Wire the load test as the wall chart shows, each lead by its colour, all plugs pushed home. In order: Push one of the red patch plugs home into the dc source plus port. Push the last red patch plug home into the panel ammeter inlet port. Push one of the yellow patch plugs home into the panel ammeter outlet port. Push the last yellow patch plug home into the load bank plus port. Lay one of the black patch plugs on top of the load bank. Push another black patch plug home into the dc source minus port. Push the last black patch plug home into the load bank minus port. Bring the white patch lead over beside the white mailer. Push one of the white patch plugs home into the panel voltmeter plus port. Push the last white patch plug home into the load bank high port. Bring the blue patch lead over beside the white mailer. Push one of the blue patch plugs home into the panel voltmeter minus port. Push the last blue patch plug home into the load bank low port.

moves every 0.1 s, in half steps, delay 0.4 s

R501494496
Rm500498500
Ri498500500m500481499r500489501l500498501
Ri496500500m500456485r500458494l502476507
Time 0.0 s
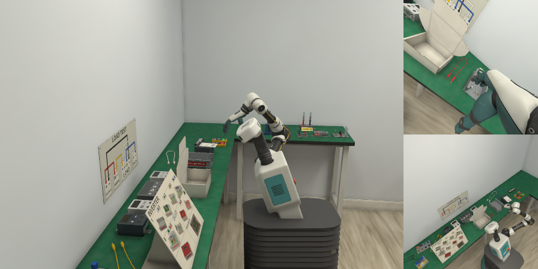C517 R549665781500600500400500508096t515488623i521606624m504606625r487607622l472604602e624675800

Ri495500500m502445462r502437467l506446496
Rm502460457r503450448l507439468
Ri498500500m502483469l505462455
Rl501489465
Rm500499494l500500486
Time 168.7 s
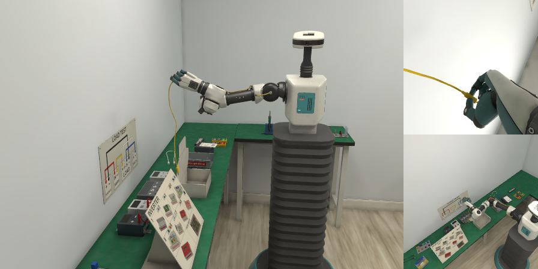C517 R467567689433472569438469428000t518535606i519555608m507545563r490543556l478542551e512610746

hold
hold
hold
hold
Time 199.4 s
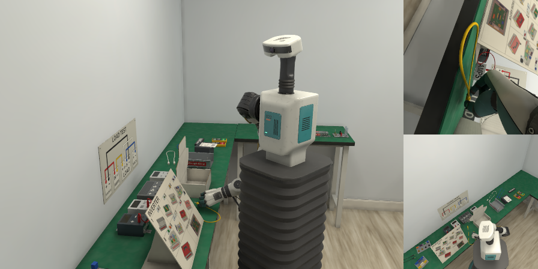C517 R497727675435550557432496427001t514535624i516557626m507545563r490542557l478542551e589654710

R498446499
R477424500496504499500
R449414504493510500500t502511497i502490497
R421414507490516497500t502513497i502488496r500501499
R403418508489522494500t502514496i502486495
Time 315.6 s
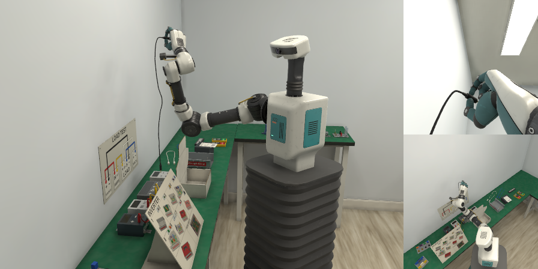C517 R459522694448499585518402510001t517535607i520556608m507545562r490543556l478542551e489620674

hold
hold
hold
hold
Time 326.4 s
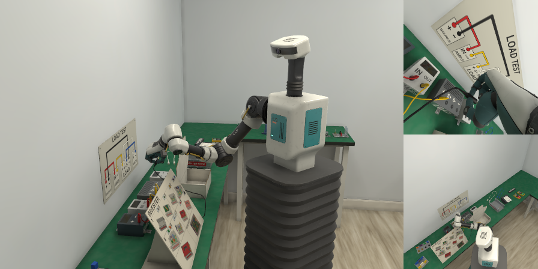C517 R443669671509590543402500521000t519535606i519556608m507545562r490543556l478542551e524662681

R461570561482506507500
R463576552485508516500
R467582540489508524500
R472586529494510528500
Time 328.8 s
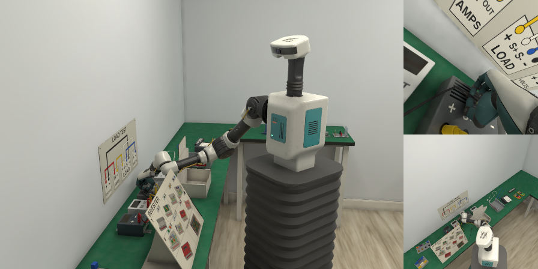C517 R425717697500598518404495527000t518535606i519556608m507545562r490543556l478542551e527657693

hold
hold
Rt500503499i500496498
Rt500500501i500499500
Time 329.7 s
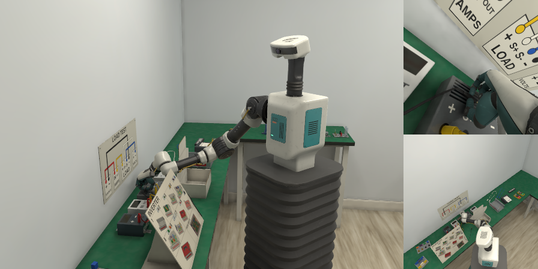C517 R424717697500598518404496527001t517534606i520556608m507545562r490543556l478542551e527657693

Ri499501500r500499504l501499504
Rm500501505l500500502
Rr500500502l500500502
R501496498
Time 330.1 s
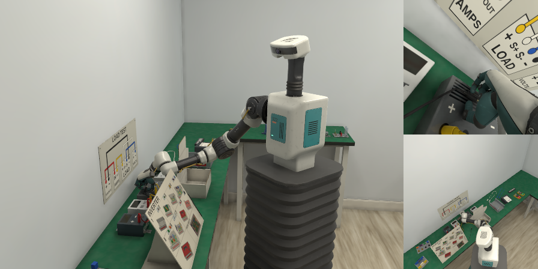C517 R424717697500598518404496527009t517529607i519563608m507544564r490542557l478542551e527657693

Rr500500502
Rr500500502l500500502
R501492498r500500502
R503474500r500500502
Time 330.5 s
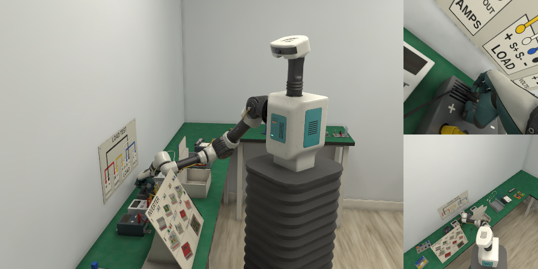C517 R424717697500598518404496527011t517528606i518565608m507544573r490540562l478540557e527657693

R503454502m500500501
R507444513l501499501
R510444526
R513456533
R513468533
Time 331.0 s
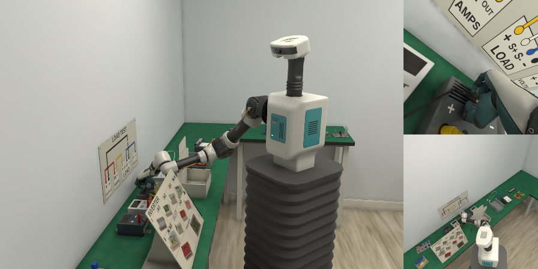C517 R424717697500598518404496527011t517528606i518565608m507544574r490540565l478540559e527656694

R508482519
hold
R501496498
hold
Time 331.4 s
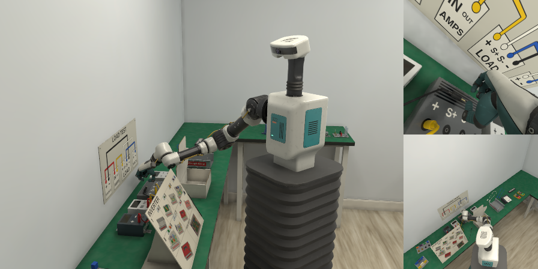C517 R426706702500598518404495527011t517528606i518565608m507544574r490540566l479539560e528648705

hold
R499506494503506500500
R497516488506512499500
R495518481507514498500
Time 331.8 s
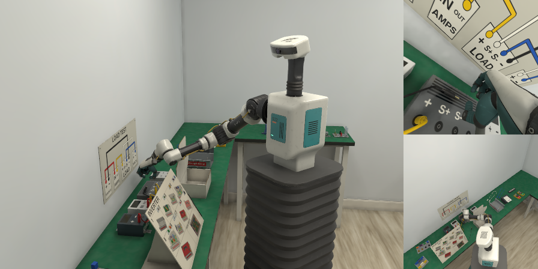C517 R427704705500598518404495527011t517528606i518565608m507544575r490540566l479539560e529644709

R494512478508514496500
R495508481508514496500
R496508482507514498500
R495508484507512498500
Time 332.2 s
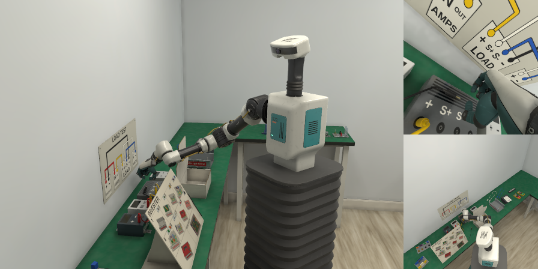C517 R427706704501598519405495531011t517528606i518565608m507544575r490540566l479539560e528648705

R497510485507512498500
R495514486507512498500
R497518488507510498500
R499522489
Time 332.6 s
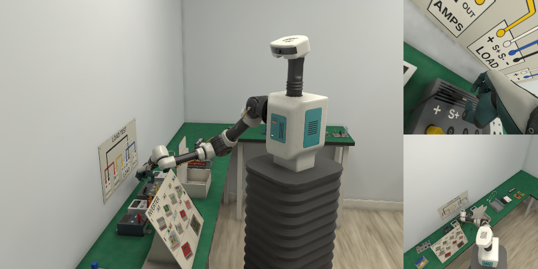C517 R425708700506597524408496540011t517528606i518565608m507544575r490540566l479539560e525655694

R502524494
R503520500
R503514500
hold
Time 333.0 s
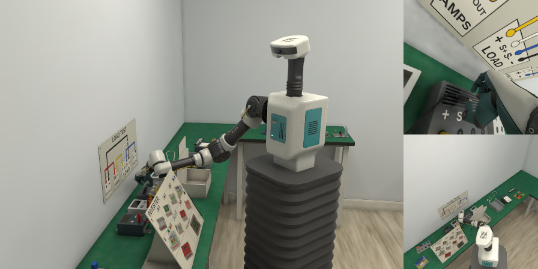C517 R424712698510596527412496547011t517528606i518565608m507544575r490540566l479539560e522659684

R503500500
hold
R503496500500502500500
hold
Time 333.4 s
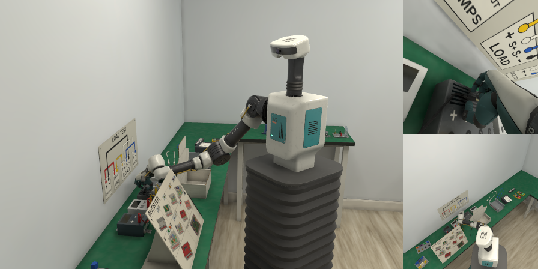C517 R424717697510595528412496548011t517528606i518565608m507544575r490540566l479539560e521660680

hold
hold
R501498498
R501500498
R501500498
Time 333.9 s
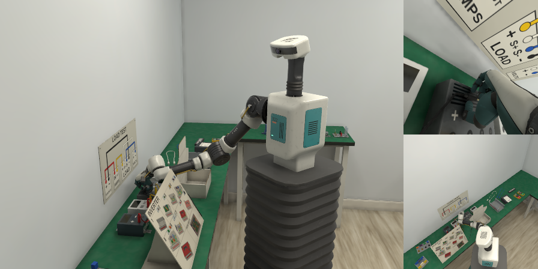C517 R424717697510596528413496548011t517528606i518565608m507544575r490540566l479539560e521660680

R503500500t500505500i500495500
hold
Ri500495500
Ri501495500
Ri501495500
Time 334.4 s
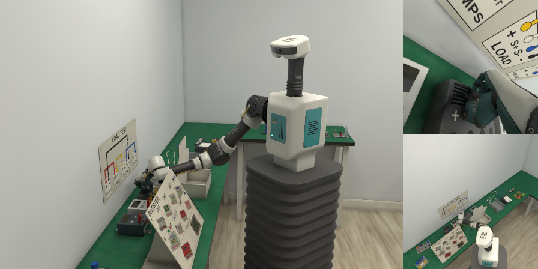C517 R424717697510596528413496548011t517528606i518565608m507544575r490540566l479539560e521660680

Rt500498500i500495500
Rt501500499i500499499m500500499l500500499
Rt501503498i500499498m500500497r500500497l500500497
Ri500499499l501500497
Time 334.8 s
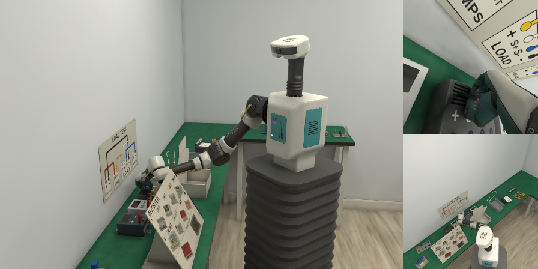C517 R424717697510596528413495548003t517533606i518559608m507544575r490540566l479539560e521660680

Rt500503499i500497499m500500497r500500497
R501500498i500497500m500500497r500500497l501501497
Rm500500497
Ri501496499m500500497r500500497l500500498
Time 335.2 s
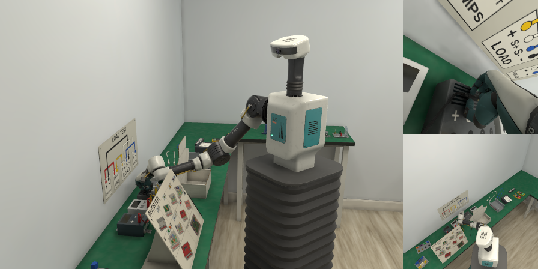C517 R424718697510596528413496548002t518533605i518558607m507544573r490540564l479539558e521660680

Rm500500497l500500498
Rm500500497r499501498l500501498
hold
hold
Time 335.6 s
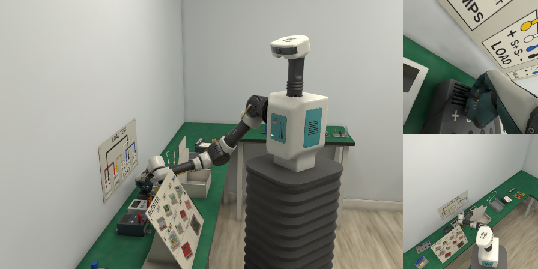C517 R424718697510596528413495548001t518534605i518558607m507544569r491540561l479540555e521660680

R501492498m500501499r500501499l500501499
R502488497
R501482498t499501500i500497499r500501499
R503480500t499500500i500498499m500499501r500500501l500500501
R503484500m500499502l500499502
Rr500500502
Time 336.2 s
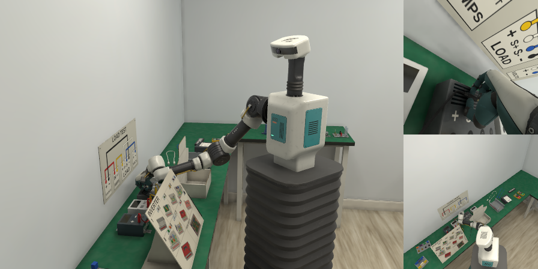C517 R424717697510596527413496548001t518535605i519558607m507544565r490541558l479541553e521660680

Rm500500502
hold
hold
R504496505500504500500
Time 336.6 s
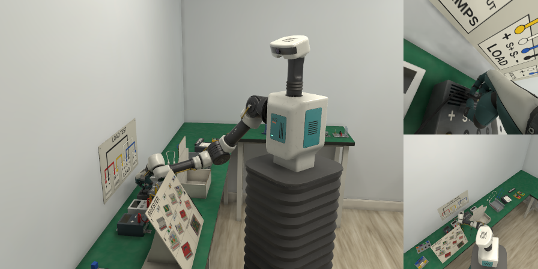C517 R424715697510596528413496548002t517534606i519558608m507544566r490542559l478541553e521660681

R506496512500508500500t500502500i500496499
R508498516500512500500
R509498515500512500500t500502499
R508498516502512501500i501497498m500500499
R508498516502510501500
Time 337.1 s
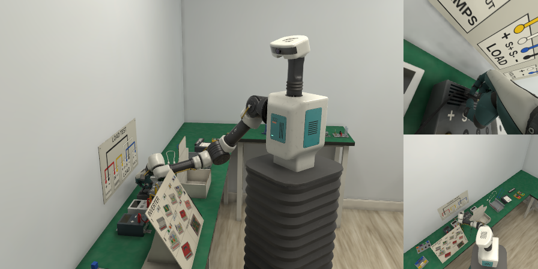C517 R424715698511596527413496550002t517534606i519558608m507544568r490542560l478540554e521660681

R508498516500510500500
R509498515500512500500
R508498516500512500500
R508498516500512500500
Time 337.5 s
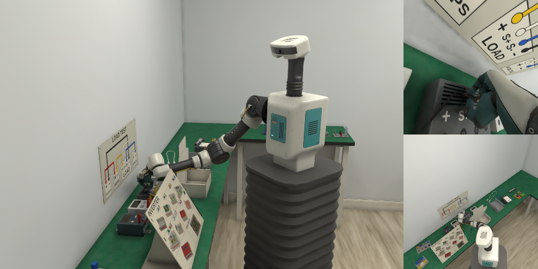C517 R426715702513595527418495557002t517534606i519557608m507544567r490542560l478540554e520659682

R508498516500512500500
R509498515500512500500
R509498515500510500500
R508498516500510500500
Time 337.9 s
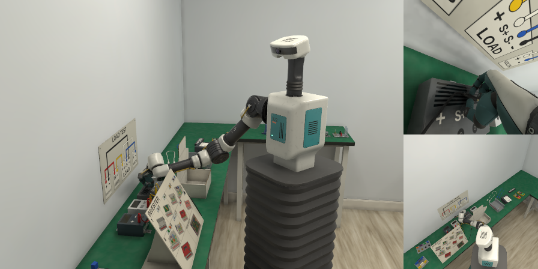C517 R427716704515596526422495562001t517534606i519557608m507544567r490542560l478540554e520659682

R508498516500512500500
R507498513500512500500
R509498515500512500500
R508498516500510500500
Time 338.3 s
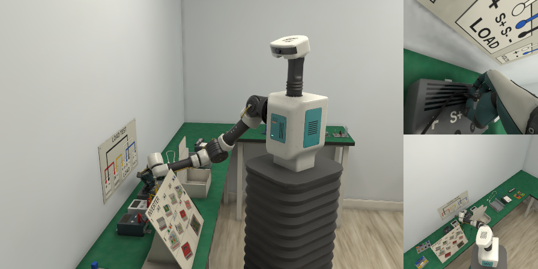C517 R429716708517596524428496569001t517534606i519557608m507544567r490542560l478540554e519658682

R508498516502510501500
R509498515502512501500
R507498513500510500500
R506496512500508500500
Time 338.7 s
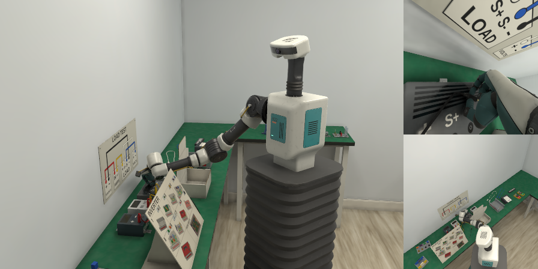C517 R430717712519596522434496575001t517534606i519557608m507544567r490542560l478540554e518657682

R505496506500506500500
hold
hold
hold
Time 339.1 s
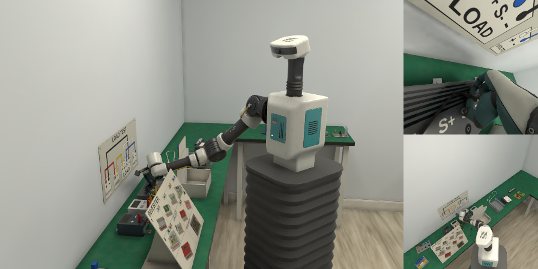C517 R431717715521596521439496579001t517534606i519557608m507544567r490542560l478540554e517656682

hold
hold
hold
R504494498
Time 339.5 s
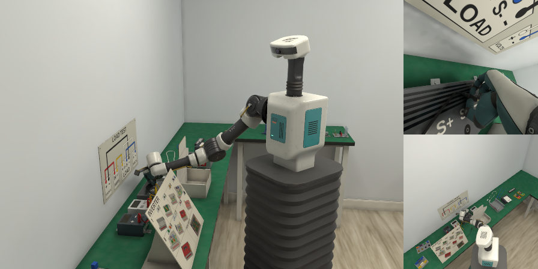C517 R431717715521596520441496581001t517534606i519557608m507544567r490542560l478540554e516656682

hold
hold
hold
Rt500501500i500498499
